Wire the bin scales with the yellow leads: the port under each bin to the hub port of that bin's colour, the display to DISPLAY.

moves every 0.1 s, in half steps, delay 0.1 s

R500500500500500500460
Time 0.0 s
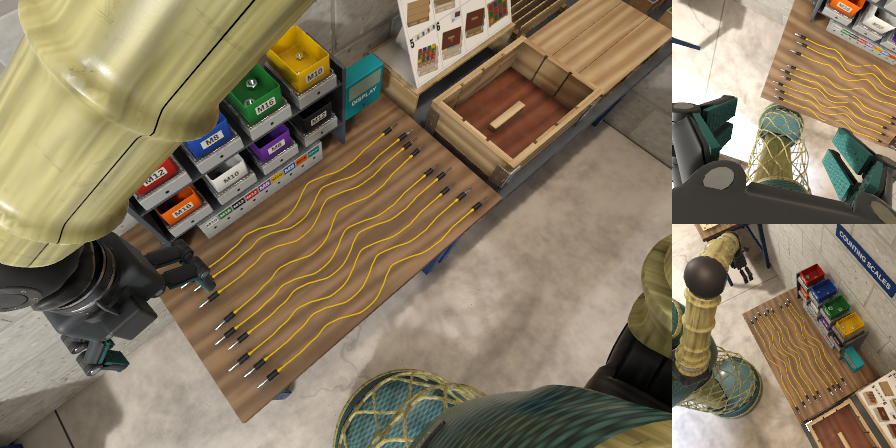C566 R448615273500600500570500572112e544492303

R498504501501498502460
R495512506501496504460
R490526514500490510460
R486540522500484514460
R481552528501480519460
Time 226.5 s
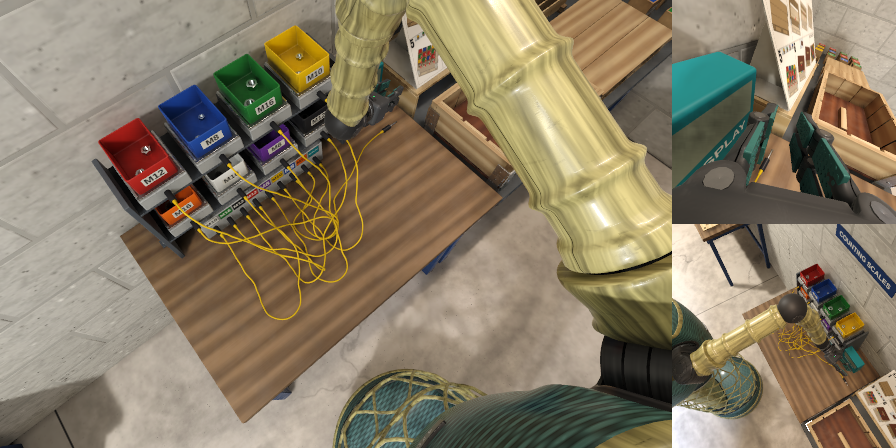C566 R534702432553545572581500441029e521560357

R500580497
R499578498
R499572498
R499562498
R499548498
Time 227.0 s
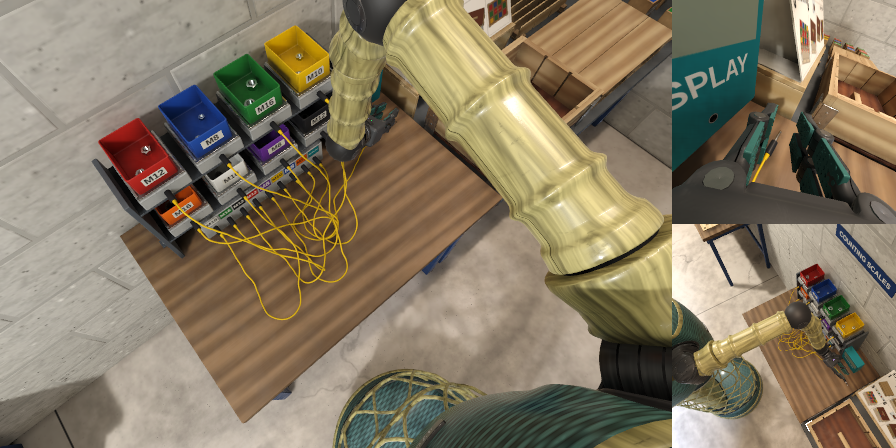C566 R534723432553544573581500441029e517580361

R499532498
R499518498
R500506500
hold
hold
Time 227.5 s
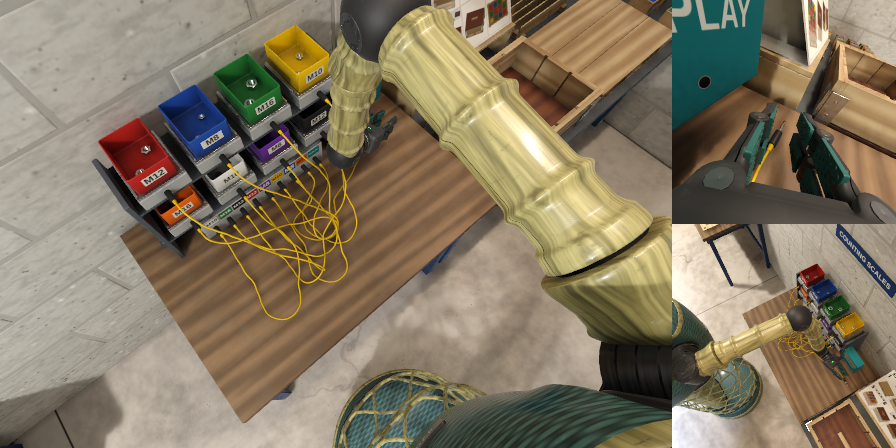C566 R534730432552545573581500442029e516588362

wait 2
R502504503
R504512509
R506522513
R509528513500498500500
R507526510
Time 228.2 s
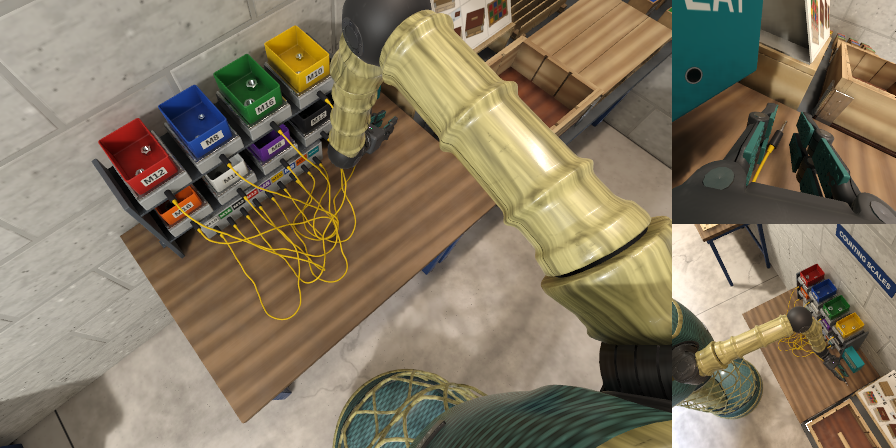C566 R535733434552545573581500442029e517591363

R504522502
R500516500
R498510501
hold
hold
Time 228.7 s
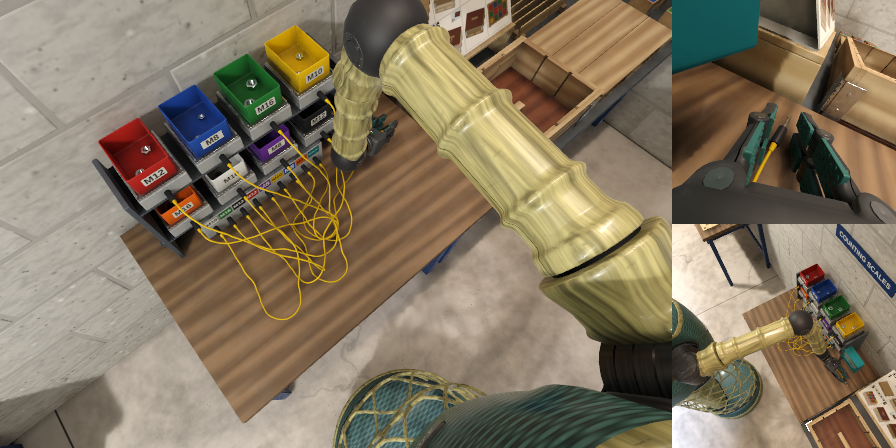C566 R536738435552544573582500442029e517597363

R500502497500500500471
hold
hold
R500500500
hold
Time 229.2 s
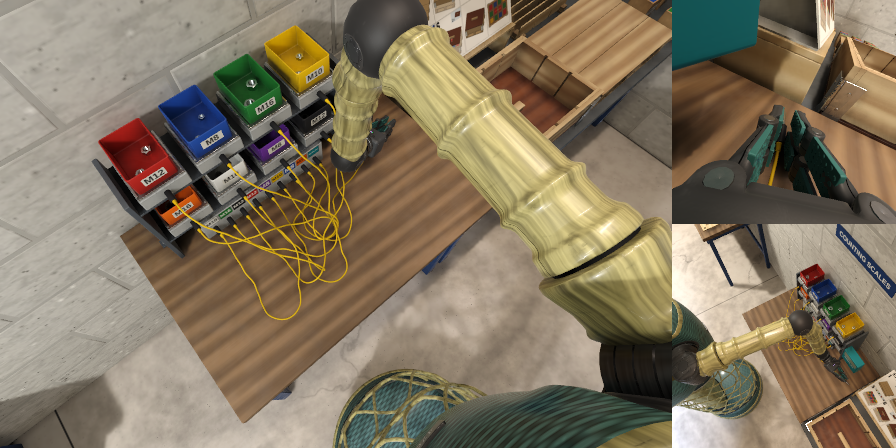C566 R536738435552544573582500442013e517597363

R500492500
R500482500
R500466500
R499450498
R502432496500498500500
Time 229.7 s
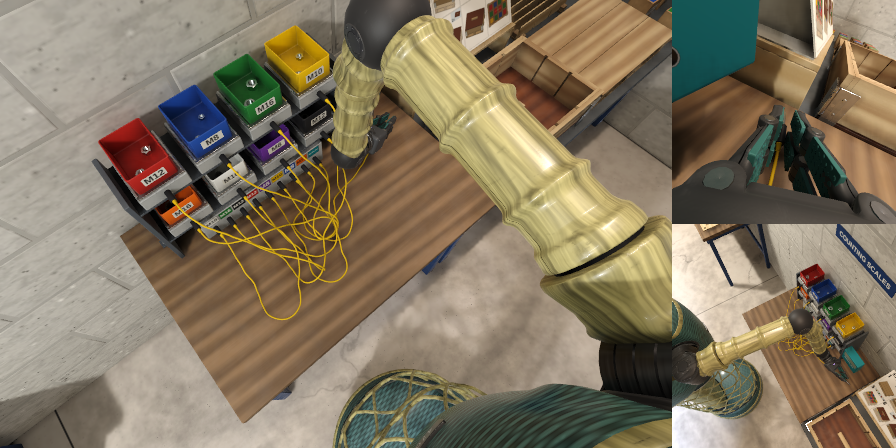C566 R536733435551545573582500443013e517593363

R505420494e502426489
R507410490500496500500
R508402487500496500500
R508400484500496500500
R511398485502496499500
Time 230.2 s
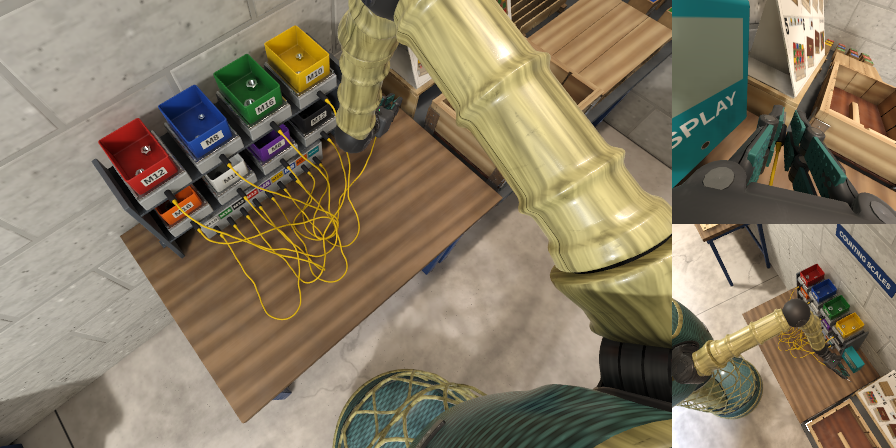C566 R538710432548545575584500446013e519571360

R513396484502494499500
R512396482502492499500
R512400482502490499500
R510406480499484498500
R509412479499478498500
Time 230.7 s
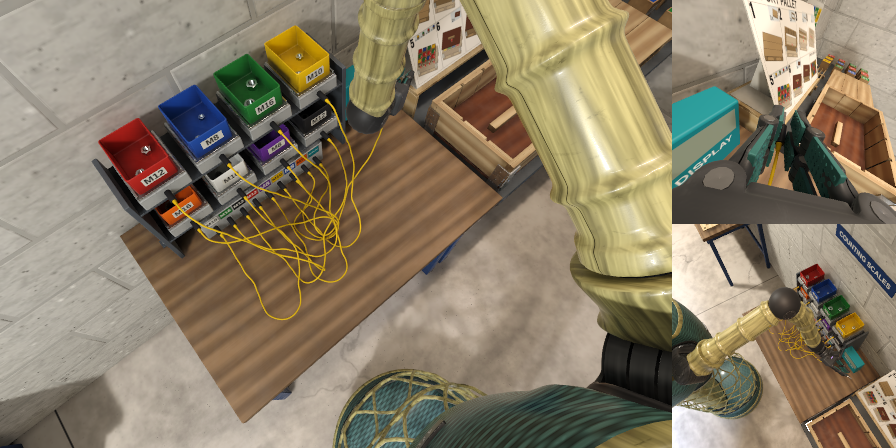C566 R541682427541545579588500453013e526543352

R511418477502474499500
R508426477502468499500
R505438479500466500500
R503454483500464500500
R501468487500464500500
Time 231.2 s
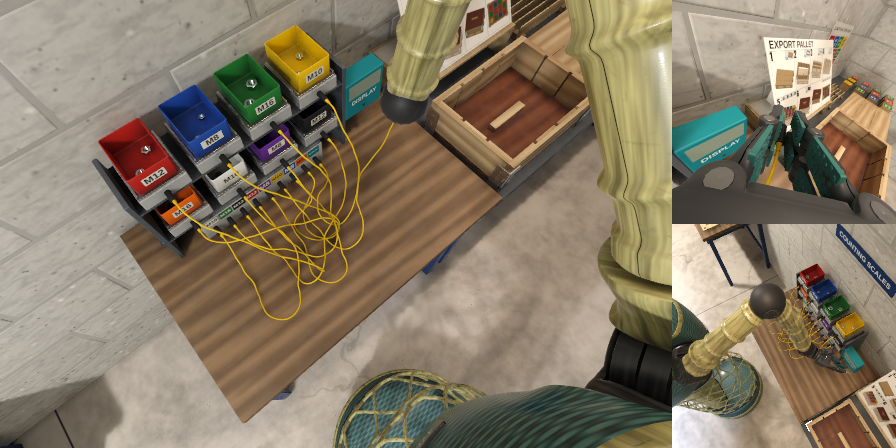C566 R543662421518545588598500480013e538521343

R495484489500464500500
R491494491500464500500
R489498495501464502500
R491500494501464502500
R491500494500464500500
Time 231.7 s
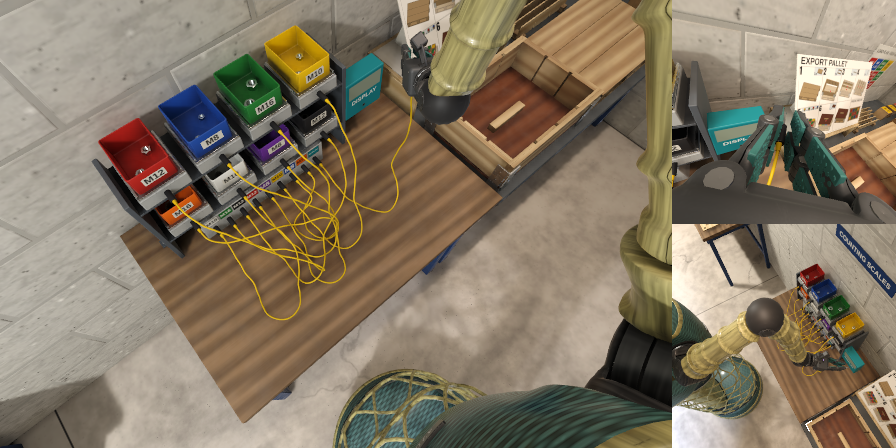C566 R541659419487545588599500514013e556516345

R491500494500464500500
R491500494500464500500
R490502493500464500500
R491512494500466500500
R492524496500472500500
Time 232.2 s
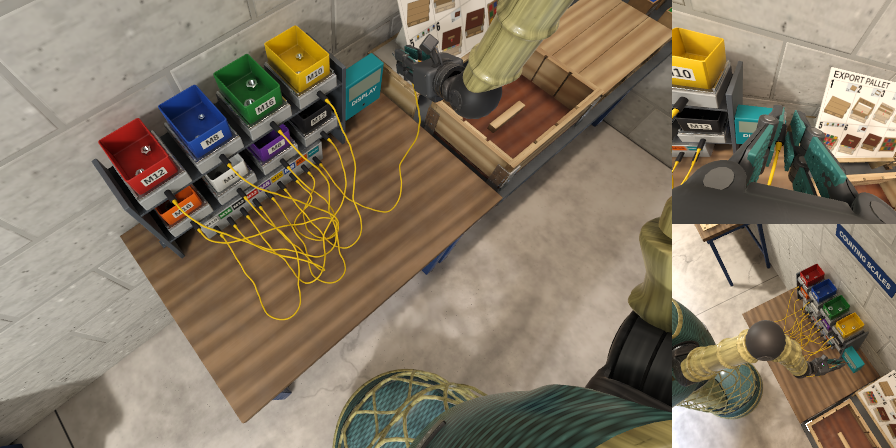C566 R538660417459545579589500546013e574516350

R491538501500480500500
R489552505500486500500
R489566505500490500500
R490574507500494500500
R489576505500496500500e495574548
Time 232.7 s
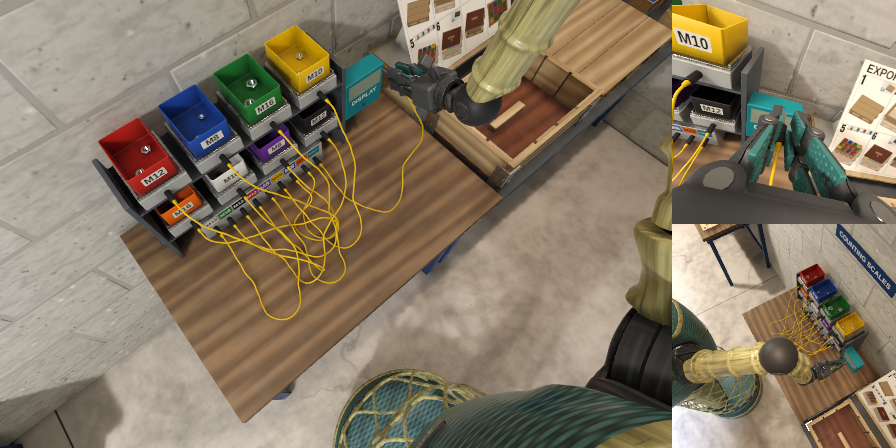C566 R535674418447545572580500560013e580527360

R489578505500496500500e495574545
R489576505500496500500e487574541
R489574505500496500500
R491564504500496500500
R492552503500496500500
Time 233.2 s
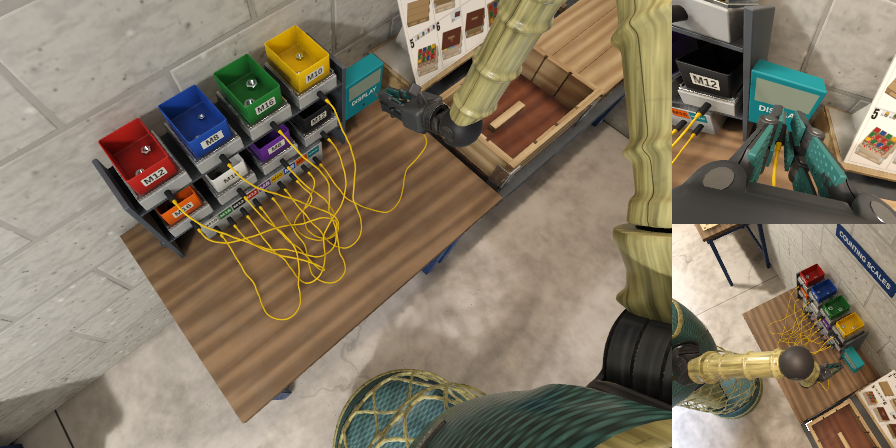C566 R533695420444544570578500562013e577548372

R494538502
R497524500
R499510498
hold
R499498498
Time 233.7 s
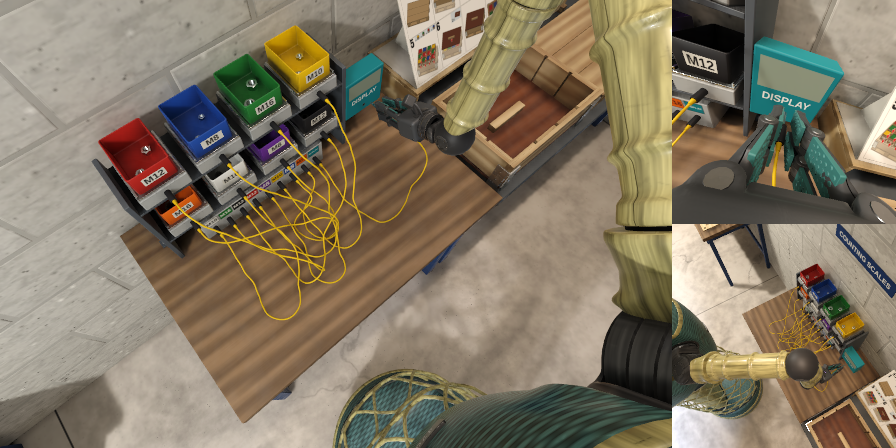C566 R532703420443545569577500564013e575557376

hold
hold
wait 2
R497506502500498500500
R493516507
R490528510
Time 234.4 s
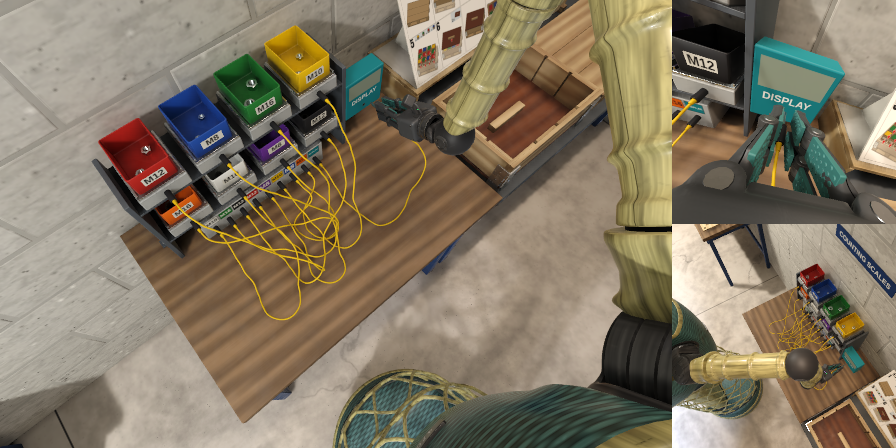C566 R531703421443545569577500564013e575558376

R487534512500498500500
R486526515
R486514515
R486504515
R485500513
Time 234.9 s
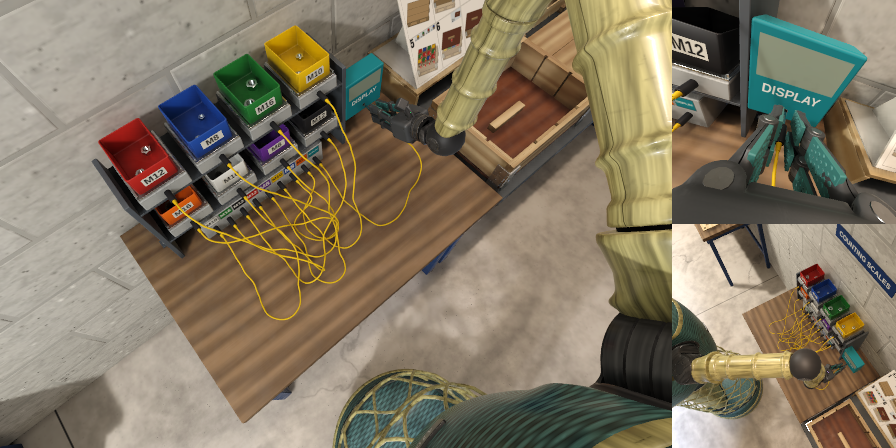C566 R528710425442544568576500565013e572565378

R483498517505500504500
R481498521509500509500
R480498524510500510500
R477498526511500509500
R474498529510500507500
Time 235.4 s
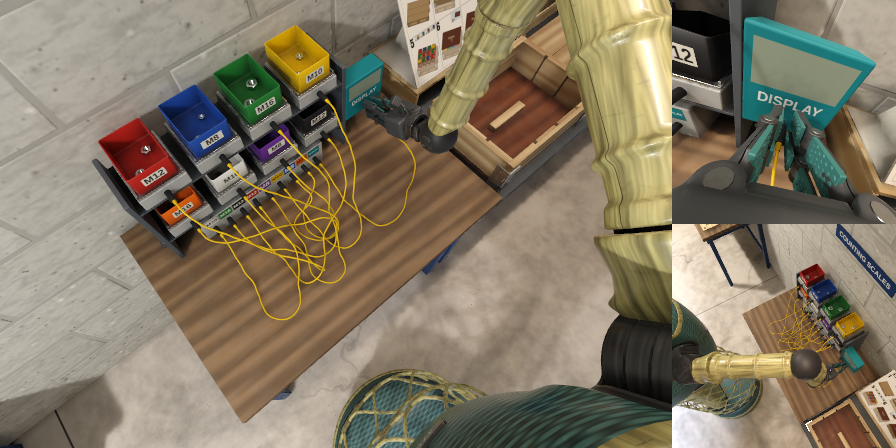C566 R525710429440540570576500565013e571568379

R474500529
hold
R483498517
hold
hold
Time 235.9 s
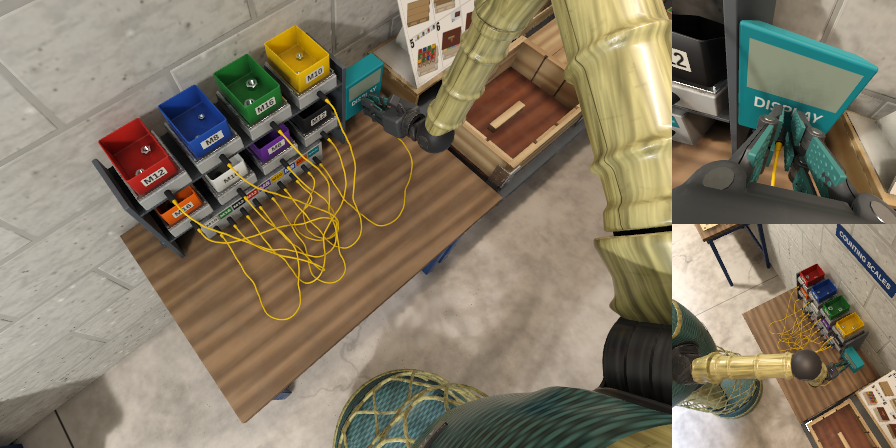C566 R523710431440537571576500565013e571570380

R493498505
R500498497
R501500494
hold
R499498496
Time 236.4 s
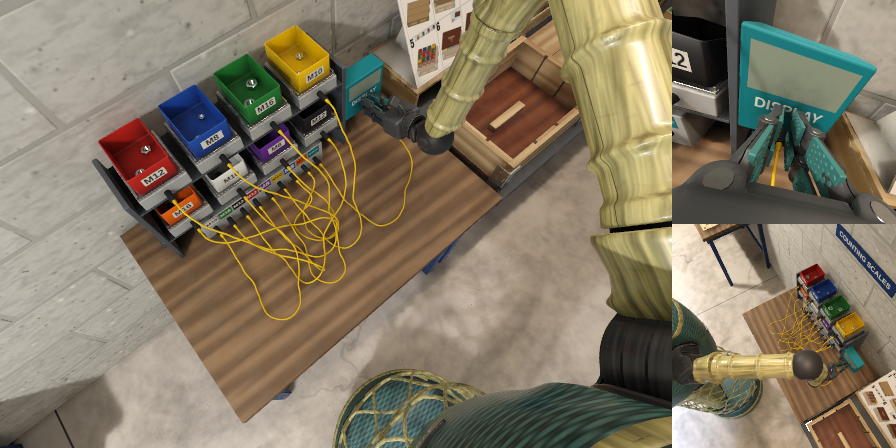C566 R523710431440535572576500564013e571571380

hold
R499498498500500500500
hold
hold
hold
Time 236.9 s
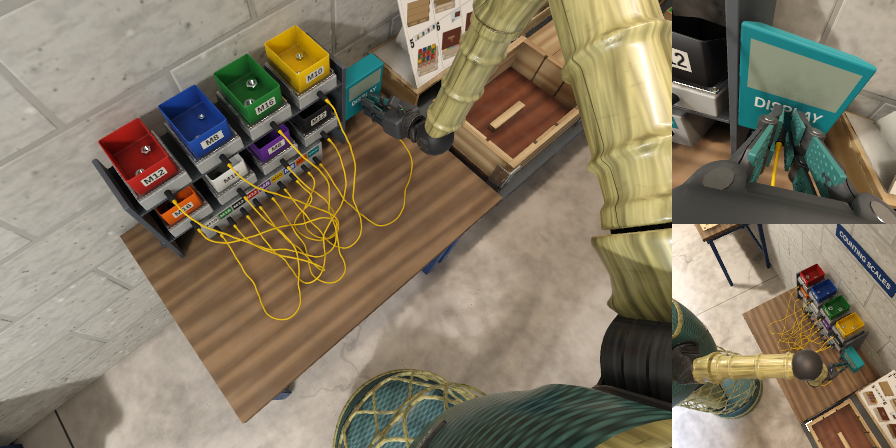C566 R523710431440535572576500564013e571571380

R502498499500500500527
hold
hold
hold
hold
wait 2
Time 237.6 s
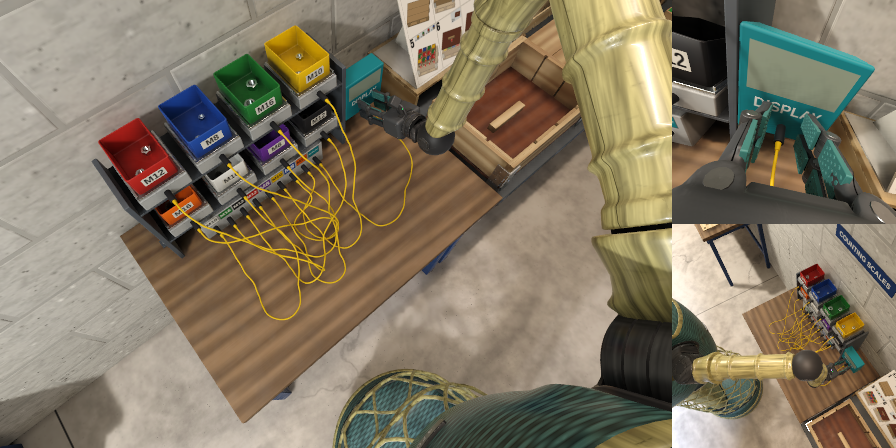C566 R523710431440535572576500564040e571571380

R501494494
R503488490500498500500
R510476483
R515466477499500498500
R524454468495500496500
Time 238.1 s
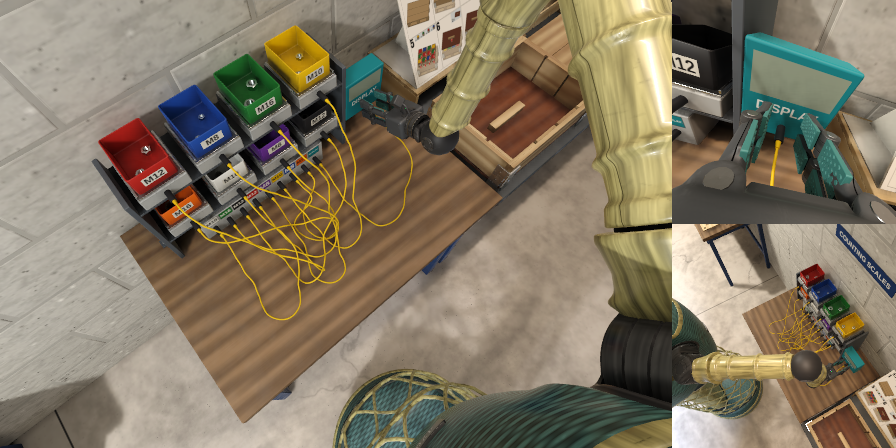C566 R525707428439535571576500565040e573568379

R536448457491500491500
R545444446487500489500
R550440440485500486500
R551446441485500486500
R544454449485500489500
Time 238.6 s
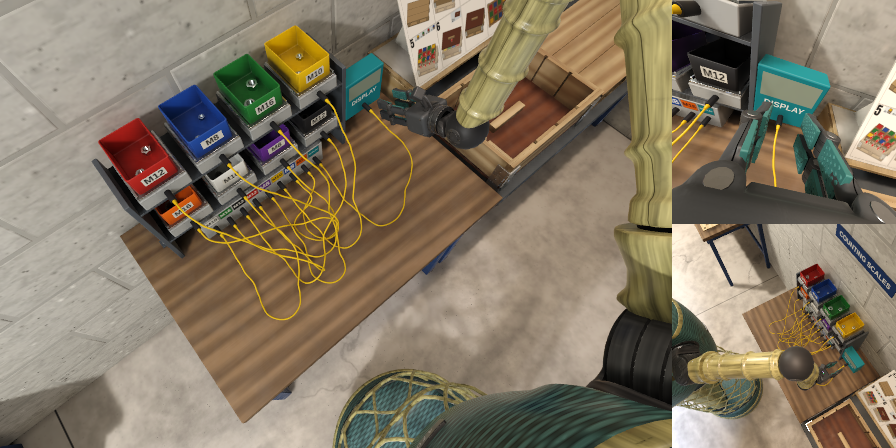C566 R536692415443548567576500565040e578547372

R532468462487500489500
R521478475493500493500
R510490486495500496500
R502496496
hold
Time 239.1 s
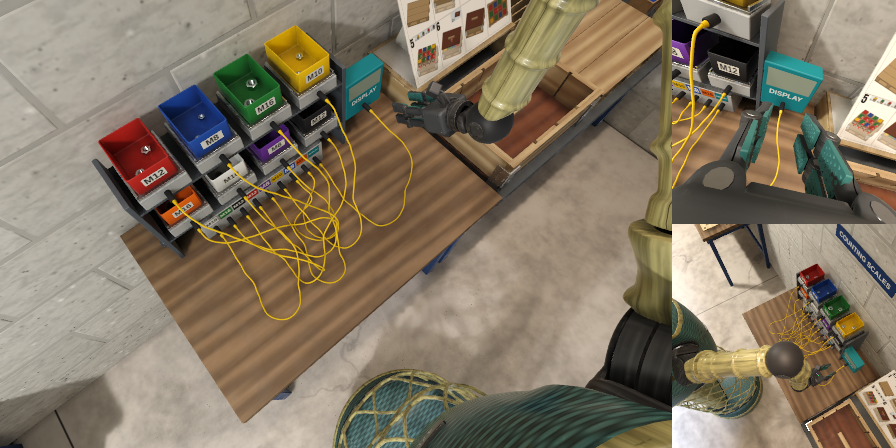C566 R543686407446557562576500565040e580533364

hold
hold
hold
hold
hold
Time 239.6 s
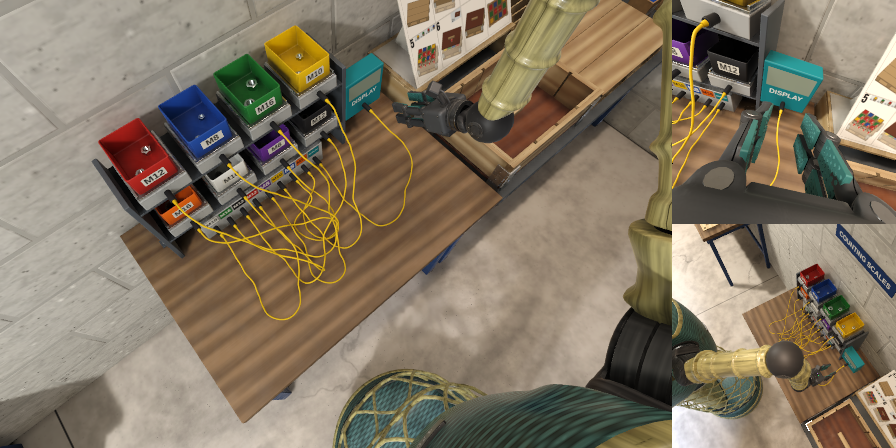C566 R543686407446557562576500565040e580533364

hold
hold
hold
hold
hold
